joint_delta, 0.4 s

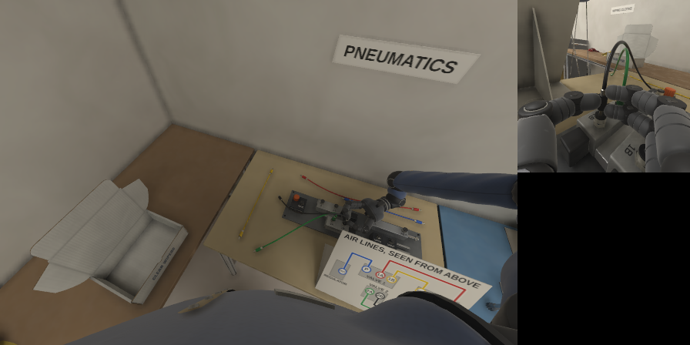R joints 60 54 -113 70 -68 82 58, 498 -379 92, -38 92 -8, 92 39 7, 4, tips 0 -15 159, 15 11 159, -15 11 161. Torso joints 916. Base. Camera 131 -8 923, 60 2 -80, 2 -100 -1

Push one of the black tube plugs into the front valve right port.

R500494492492503506496496t500516489i500489493m500485492 B500500500
